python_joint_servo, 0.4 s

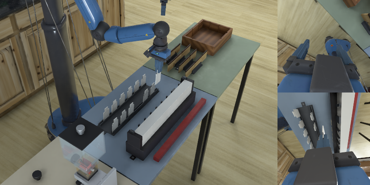R joints 16 17 94 0 -111 -77, 513 -339 247, -1 0 -100, 88 -48 0, 3. L joints 23 17 86 0 -103 -23, 501 395 202, 0 0 -100, 0 -100 0, 94. Torso joints 845. Base. Camera 552 -1627 1202, -8 75 -65, 99 11 0
right.servo_j([0.276, 0.296, 1.636, -0.006, -1.938, -1.348])
right.gripper.move(0.003)
left.servo_j([0.403, 0.291, 1.500, -0.001, -1.790, -0.403])
left.gripper.move(0.094)
torso.move(0.845)
base.move(0.000, 0.000, 0.000)

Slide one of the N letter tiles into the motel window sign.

right.servo_j([0.162, 0.530, 1.284, -0.002, -1.814, -1.232])
right.gripper.move(0.000)
left.servo_j([0.404, 0.292, 1.497, 0.000, -1.790, -0.404])
